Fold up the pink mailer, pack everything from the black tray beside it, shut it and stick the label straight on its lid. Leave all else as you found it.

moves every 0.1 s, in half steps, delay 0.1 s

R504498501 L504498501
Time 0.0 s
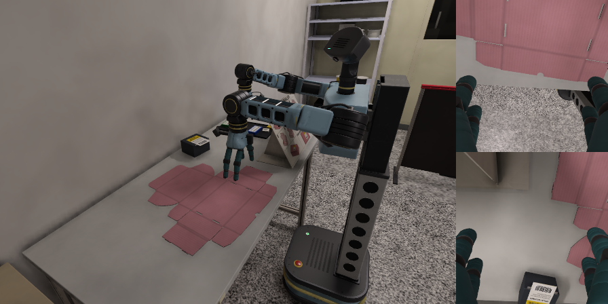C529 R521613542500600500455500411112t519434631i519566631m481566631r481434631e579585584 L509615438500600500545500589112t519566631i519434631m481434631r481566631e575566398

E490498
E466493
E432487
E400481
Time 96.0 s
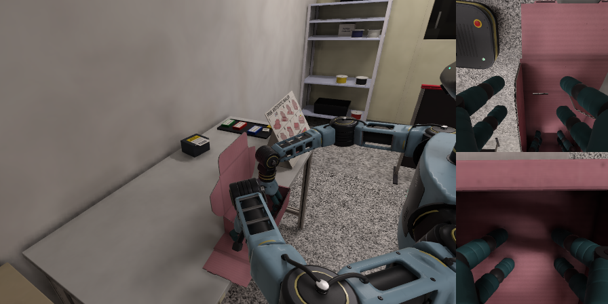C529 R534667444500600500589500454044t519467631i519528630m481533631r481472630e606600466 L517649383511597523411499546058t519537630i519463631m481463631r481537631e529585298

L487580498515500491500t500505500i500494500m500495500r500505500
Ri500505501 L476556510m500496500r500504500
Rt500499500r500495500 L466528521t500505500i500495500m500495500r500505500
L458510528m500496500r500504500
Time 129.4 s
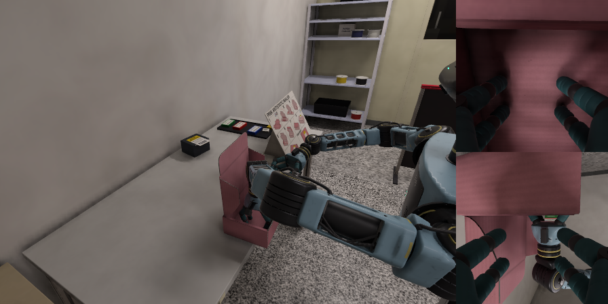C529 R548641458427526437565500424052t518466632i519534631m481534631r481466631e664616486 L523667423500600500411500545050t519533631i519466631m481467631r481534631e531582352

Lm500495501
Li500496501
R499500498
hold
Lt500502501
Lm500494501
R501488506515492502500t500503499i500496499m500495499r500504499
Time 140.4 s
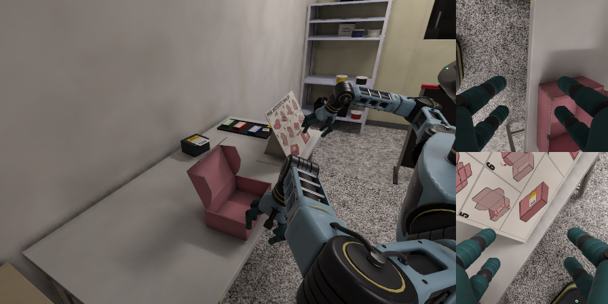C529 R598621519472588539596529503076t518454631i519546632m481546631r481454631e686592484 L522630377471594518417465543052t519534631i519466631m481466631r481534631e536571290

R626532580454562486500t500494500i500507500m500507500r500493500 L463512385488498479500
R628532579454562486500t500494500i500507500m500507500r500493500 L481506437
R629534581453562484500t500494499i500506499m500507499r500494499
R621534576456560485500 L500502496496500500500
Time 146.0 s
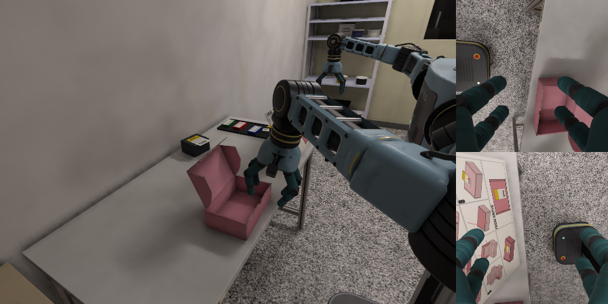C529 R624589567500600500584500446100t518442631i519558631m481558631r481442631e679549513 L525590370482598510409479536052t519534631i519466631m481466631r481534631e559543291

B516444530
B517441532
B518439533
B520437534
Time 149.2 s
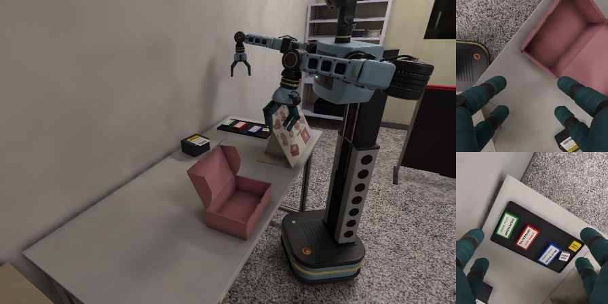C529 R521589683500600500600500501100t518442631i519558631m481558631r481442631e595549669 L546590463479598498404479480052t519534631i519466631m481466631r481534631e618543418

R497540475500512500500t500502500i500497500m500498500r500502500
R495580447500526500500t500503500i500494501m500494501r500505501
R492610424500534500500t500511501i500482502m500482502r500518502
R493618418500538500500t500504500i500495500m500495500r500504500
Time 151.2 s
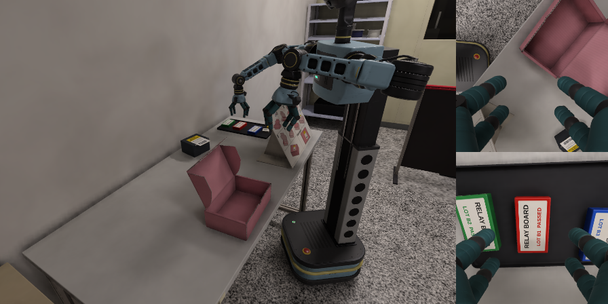C529 R516646649500600500585500447076t518454631i519546631m481546631r481454631e584559664 L546590463479598498404479480052t519534631i519466631m481466631r481534631e617543418

R504596501
R504582501
R504554501
hold
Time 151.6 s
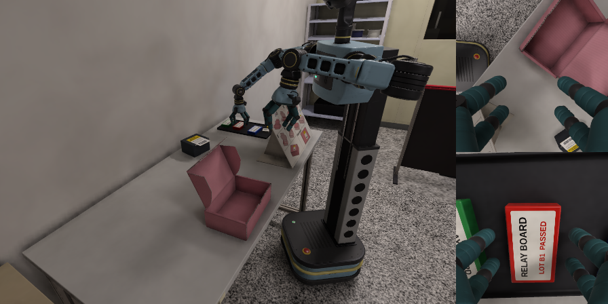C529 R516664649501600500585499447076t518454631i519546631m481546631r481454631e579564661 L545590463479598498404479480052t519534631i519466631m481466631r481534631e617544418

hold
R502500500t500506500i500493500m500493500r500505499
Rt500512500i500487500m500487500r500511499
Rt500512500i500487500m500487500r500511500
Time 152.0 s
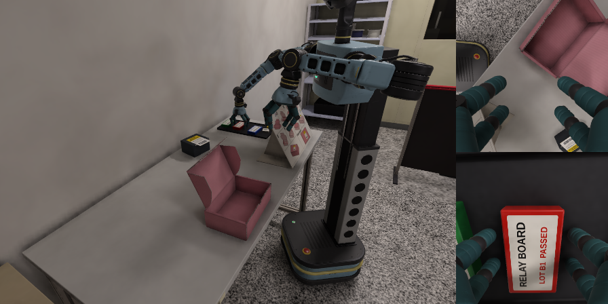C529 R516666649500600500585500447070t518457631i519543631m481543631r481456631e578566660 L546590463479598498404479480052t519534631i519466631m481466631r481534631e618544418

Rt500512500i500488500m500488500r500512500
Rt500503500i500495500m500496500r500505500
Rt500505499i500492499m500492499r500508499
Rt500508499i500486498m500486498r500513498
hold
Rt500508499
hold
Rm500488498
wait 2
R502464500
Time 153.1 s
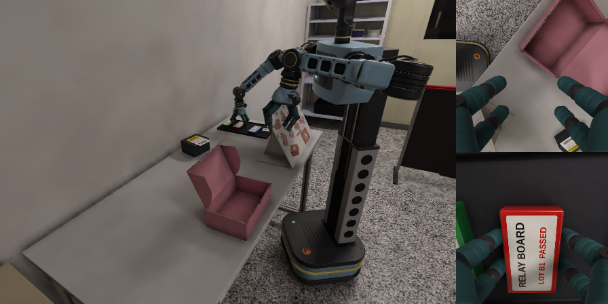C529 R516666649500600500585500447051t518466631i519534631m481533631r481466631e578566660 L546590463479598498404479480052t519534631i519466631m481466631r481534631e617544418

R503426496500498500500
R506384483500488500500
R512360467500476500500
R519350448500468500500
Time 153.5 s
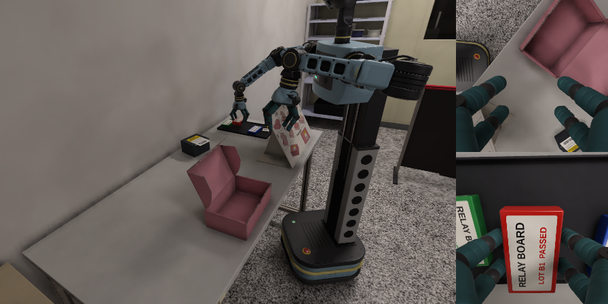C529 R517654648500600500587500450051t518466631i519534631m481533631r481466631e581562663 L545590463480598498404480480052t519534631i519466631m481466631r481534631e617544418

R525352437500462500500
R528358423500454498500
R530364413498448498500
R536372400498442498500e498474502
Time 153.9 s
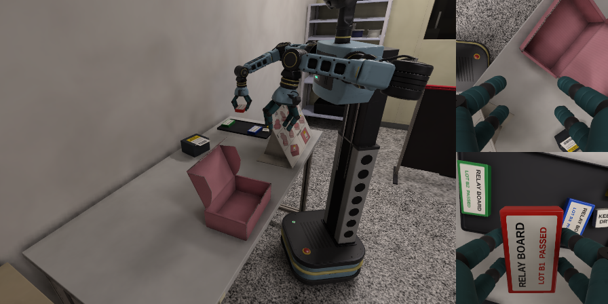C529 R521629637499600500596501471051t518466631i519534631m481533631r481466631e589556667 L546590463480598498404480480052t519534631i519466631m481466631r481534631e617544418

R539380390500442498500e484476496
R544392381500442498500e472476486
R545404375500444498500e458476480
R548414369498446498500
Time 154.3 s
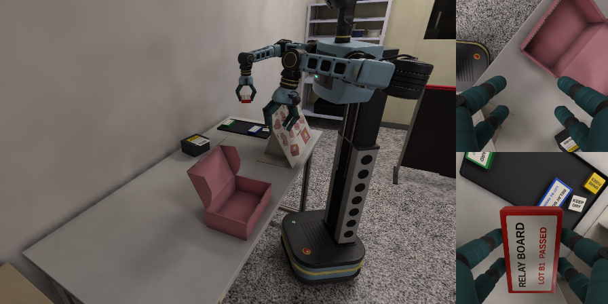C529 R527610619499600500600501504051t518466631i519534631m481533631r481466631e588552667 L546590463480598498404480480052t519534631i519466631m481466631r481534631e617543418

R549422363498450498500
R552432356500452498500
R554442352500454498500
R555456348498454498500
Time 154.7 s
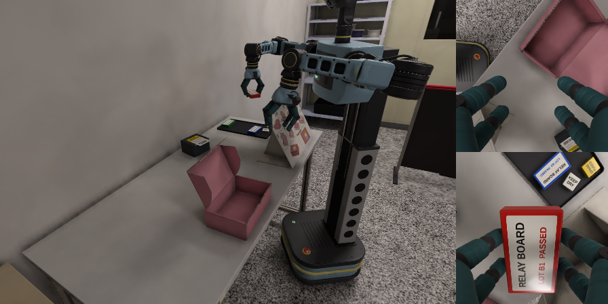C529 R535597596499600501595501532051t518466631i519534631m481533631r481466631e578548661 L546590463480598498404480480052t519534631i519466631m481466631r481534631e617543418

R555466348498454498500e407468411
R557478348498454498500
R557486348498452498500
R557490346498452500500
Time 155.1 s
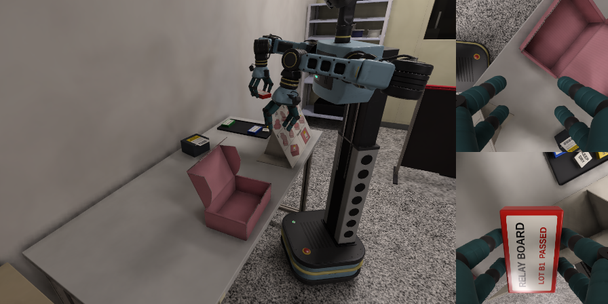C529 R543592571500600501583500556051t518466631i519534631m481533631r481466631e562543647 L545590463480598498404480480052t519534631i519466631m481466631r481534631e617543418

R557492344498454500500
R559494344496454499500
R559494344496454499500
R559496343496454499500
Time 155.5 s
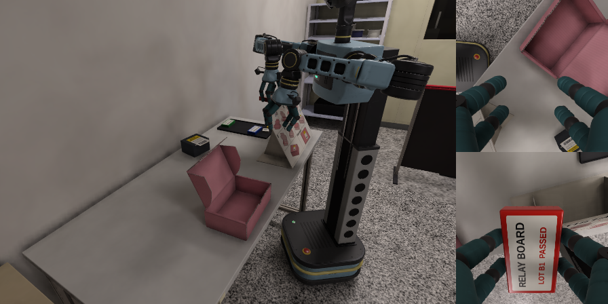C529 R551591548500600502568499574051t518466631i519534631m481533631r481466631e550540624 L545590463480598498404480480052t519534631i519466631m481466631r481534631e617543418

R556496350498456500500
R543498393496468499500
R526498443
hold
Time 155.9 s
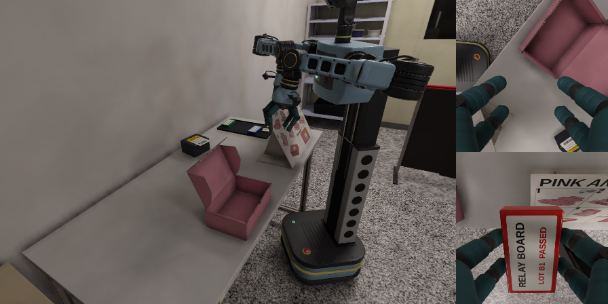C529 R560590522500600502546498589051t518466631i519534631m481533631r481466631e547538598 L546590462480598498404480480052t519534631i519466631m481466631r481534631e617543418

hold
hold
hold
B501502500
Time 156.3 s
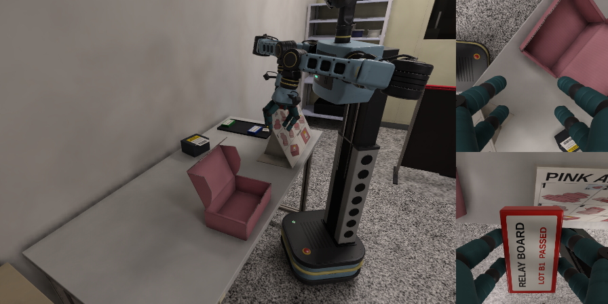C529 R561590521500600500545500589051t518466631i519534631m481533631r481466631e547539597 L545590463480598498404479480052t519534631i519466631m481466631r481534631e617543418

B505509500
B512518501
B518528501
B523537501
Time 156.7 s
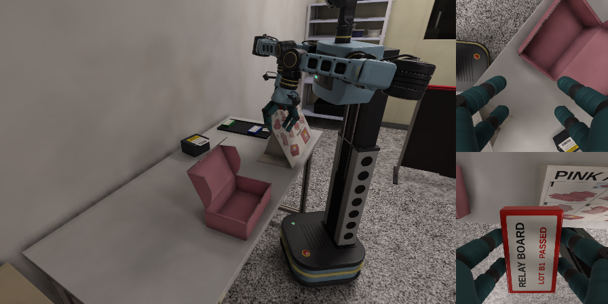C529 R559590517500600499545501589051t518466631i519534631m481533631r481466631e545539593 L544589459479598497404479480052t519534631i519466631m481466631r481534631e616543414

R497502494502500500500 B528546501
B532551502
B534555502
R504498501 B535558502
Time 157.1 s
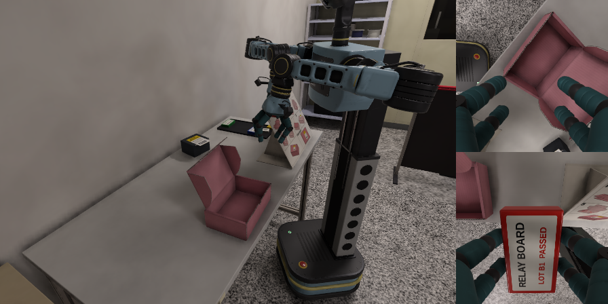C529 R549590499500600500545500589051t518466631i519534631m481533631r481466631e536539574 L535590440480598498404480480052t519534631i519466631m481466631r481534631e607543395

B536559501
B536557501
B534554501
B530550502
